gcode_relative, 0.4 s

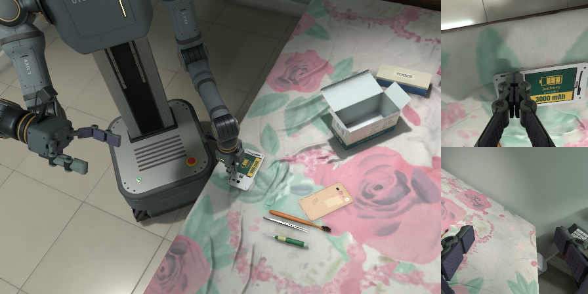R 634 -60 560, 63 76 -13, 71 -50 50, 106. L 441 220 35, 0 0 -100, -61 80 0, 0. Camera 1153 73 1204, -57 10 -82, 32 94 -11

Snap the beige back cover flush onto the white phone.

T2 G91 G1 X11.7 Y-12.0 Z-0.1 A0.0 B0.2 C48.2 S1.2
